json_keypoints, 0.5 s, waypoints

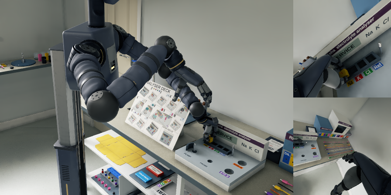R 486 -256 459, 0 0 -100, 100 0 0, 96, tips 15 -12 123, 21 106 124, 4 106 125, -13 107 122, -28 104 102. L 599 149 82, 2 2 -100, -64 -77 -2, 17, tips 15 -31 124, 23 -63 125, 6 -63 125, -10 -43 56, -22 -42 51. Base. Camera 491 -1295 894, -15 91 -39, 98 17 3
{"right": {"points": [485.9, -255.9, 578.9, 427.8, -255.8, 459.0, 543.8, -255.9, 458.9], "thumb": [14.9, -12.0, 123.1], "index": [21.1, 105.6, 124.2], "middle": [3.9, 106.3, 125.3], "ring": [-12.5, 106.7, 121.6], "little": [-28.2, 104.4, 102.2]}, "left": {"points": [596.7, 147.0, 202.2, 587.1, 134.8, 81.8, 610.5, 162.9, 82.7], "thumb": [14.9, -31.3, 124.3], "index": [23.3, -63.0, 125.1], "middle": [6.0, -62.7, 125.2], "ring": [-10.3, -42.7, 55.5], "little": [-21.9, -41.9, 50.7]}, "base": [0.0, 0.0, 0.000]}

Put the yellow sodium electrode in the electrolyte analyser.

{"right": {"points": [485.8, -255.8, 578.9, 427.8, -255.7, 459.0, 543.8, -255.9, 458.9]}, "left": {"points": [596.9, 146.9, 210.7, 584.7, 131.5, 90.2, 613.4, 165.9, 91.3], "thumb": [14.8, -26.4, 124.8], "index": [23.4, -67.9, 125.3], "middle": [6.1, -67.8, 125.7], "ring": [-10.6, -42.2, 56.0], "little": [-21.5, -41.9, 50.7]}}
